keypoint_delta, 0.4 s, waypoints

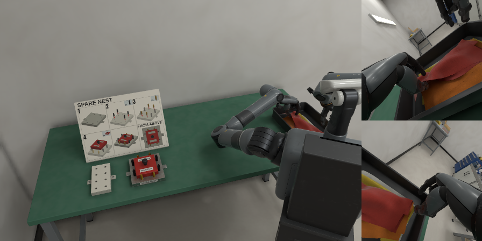R 679 849 1135, -7 100 0, 97 7 24, 19, tips 17 21 124, 26 71 125, 6 44 75, -13 41 67. L 567 901 1297, 28 96 5, -93 29 -23, 9, tips 17 -29 123, 25 -64 124, 6 -44 75, -13 -40 66. Base. Camera 1778, -3 58 82, 100 6 0

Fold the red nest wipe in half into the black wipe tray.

R500500500496500499504500501t500500500i500500500m500500500r500500500 L496499499506498501493502498t500495500i500504500m500500500r500500500 B500500500
